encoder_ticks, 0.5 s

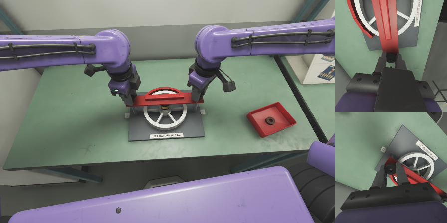R joints 130 47 52 121 -45 -85 48, 419 -169 136, 0 0 -100, -63 78 0, 29. L joints 123 28 61 109 -42 -83 -19, 442 70 136, 0 0 -100, -92 38 0, 28. Torso joints 719. Base. Head -9 61. Camera 115 -10 596, 48 -8 -87, -16 -99 0
3531,2579,2642,3430,1535,1079,2595,29,3442,2364,2740,3288,1569,1100,1832,28,719,0,0,2048,1945,2742

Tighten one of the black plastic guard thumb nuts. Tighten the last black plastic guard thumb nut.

3679,2466,2474,3429,1607,1235,3356,0,3286,2418,2904,3287,1512,946,1050,0,718,0,0,2048,1945,2742
